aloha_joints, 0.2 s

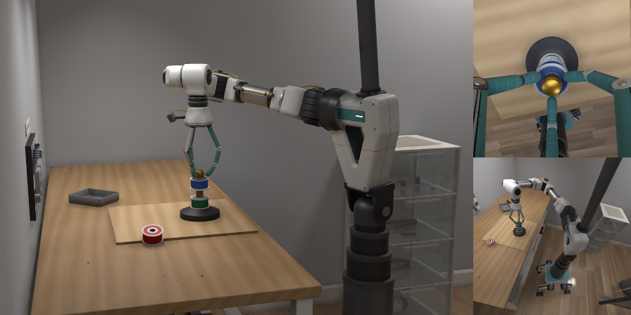R joints 115 65 -95 110 -79 98 16, 461 -268 146, 0 0 -100, -87 -49 0, 37, tips 0 -25 200, 22 13 199, -22 12 200. Torso joints 262. Base. Camera 1322 1380 538, -51 -84 -18, -86 52 -1
[2.007, 1.138, -1.666, 1.926, -1.382, 1.706, 0.282, 0.21, 0.000, -0.025, 0.200, 0.022, 0.013, 0.199, -0.022, 0.012, 0.200, 0.262, 0.000, 0.000, 0.000]

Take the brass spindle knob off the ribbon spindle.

[2.023, 1.136, -1.683, 1.927, -1.377, 1.700, 0.872, 0.21, 0.000, -0.025, 0.200, 0.022, 0.013, 0.199, -0.021, 0.012, 0.199, 0.261, 0.000, 0.000, 0.000]
